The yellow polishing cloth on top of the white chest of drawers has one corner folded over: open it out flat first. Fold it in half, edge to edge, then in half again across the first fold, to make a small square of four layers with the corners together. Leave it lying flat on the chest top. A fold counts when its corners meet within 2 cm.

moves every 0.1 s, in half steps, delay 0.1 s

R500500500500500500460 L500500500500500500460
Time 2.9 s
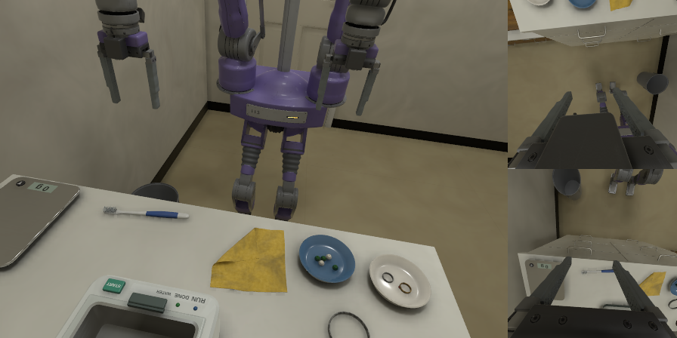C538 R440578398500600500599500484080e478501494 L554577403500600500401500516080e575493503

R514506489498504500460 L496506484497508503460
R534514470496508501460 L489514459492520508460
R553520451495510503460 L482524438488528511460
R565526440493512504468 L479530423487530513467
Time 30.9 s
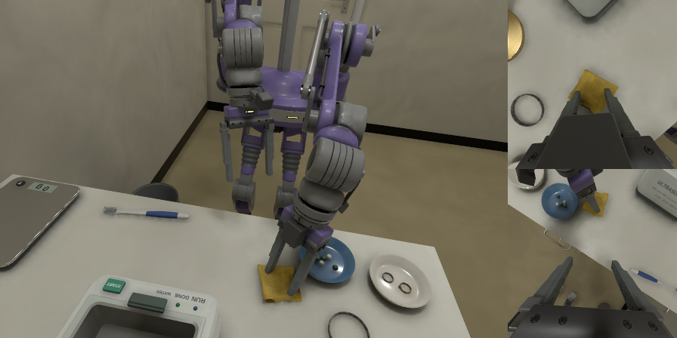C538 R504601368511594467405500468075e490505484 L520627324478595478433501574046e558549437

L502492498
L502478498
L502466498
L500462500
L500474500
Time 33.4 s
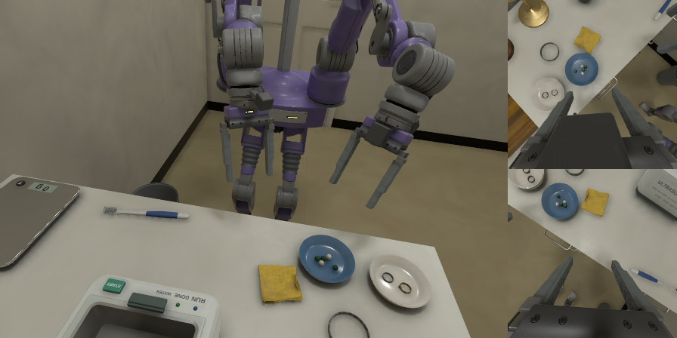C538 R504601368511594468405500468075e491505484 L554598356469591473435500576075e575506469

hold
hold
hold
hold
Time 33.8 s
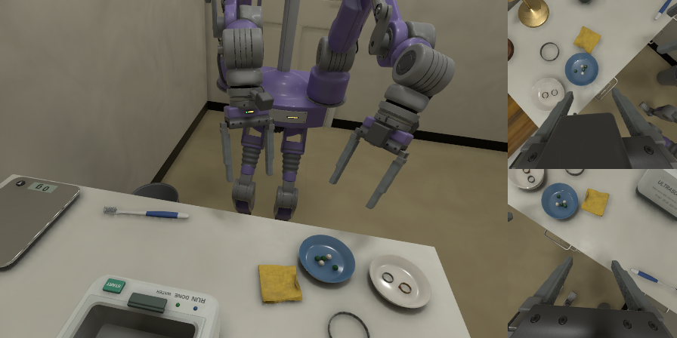C538 R505601368511594468405500468075e491505484 L554598355469591474435500576075e574506469

hold
hold
hold
hold
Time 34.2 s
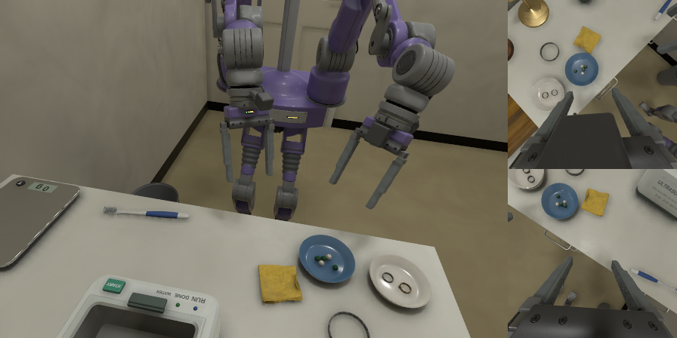C538 R505601368511594468405500468075e491505484 L554598355469591474435500576075e574506469

done
